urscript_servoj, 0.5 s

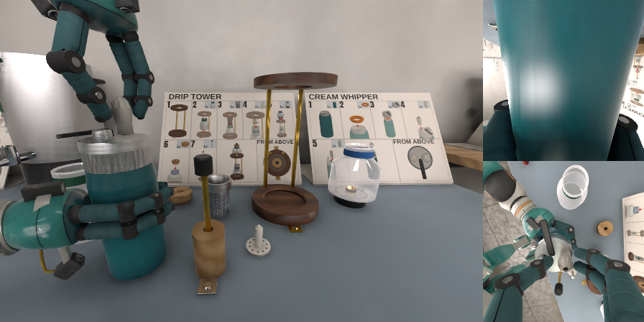R joints 122 24 -73 76 101 -95 99, 462 97 225, 0 0 -100, 95 -32 0, 30, tips 0 -24 145, 12 23 147, -12 23 147. L joints 89 68 -114 112 73 45 -96, 458 60 100, 36 -93 -1, 93 36 1, 33, tips 0 27 144, 12 -24 145, -12 -23 145. Torso joints 429. Base. Head -10 17. Camera 194 -16 228, 94 -17 -30, -17 -98 0
servoj([2.1261, 0.4107, -1.2750, 1.3333, 1.7687, -1.6531, 1.7248]) # right
rq_move(194) # right
set_thumb([0.000, -0.024, 0.145]) # right
set_index([0.012, 0.023, 0.147]) # right
set_middle([-0.012, 0.023, 0.147]) # right
servoj([1.5515, 1.1894, -1.9820, 1.9545, 1.2706, 0.7876, -1.6785]) # left
rq_move(188) # left
set_thumb([0.000, 0.027, 0.144]) # left
set_index([0.012, -0.024, 0.145]) # left
set_middle([-0.012, -0.023, 0.145]) # left
set_torso([0.429])
set_base([0.000, 0.000, 0.0000])
set_head([-0.1756, 0.3013])

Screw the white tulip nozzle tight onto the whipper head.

servoj([2.0811, 0.4023, -1.2116, 1.3432, 1.7125, -1.6964, 0.6036]) # right
rq_move(193) # right
set_thumb([0.000, -0.024, 0.146]) # right
servoj([1.5479, 1.1855, -1.9832, 1.9501, 1.2708, 0.7896, -1.6777]) # left
rq_move(219) # left
set_thumb([0.000, 0.002, 0.134]) # left
set_index([0.012, -0.016, 0.144]) # left
set_middle([-0.012, -0.013, 0.144]) # left
set_torso([0.430])
set_head([-0.1767, 0.3010])
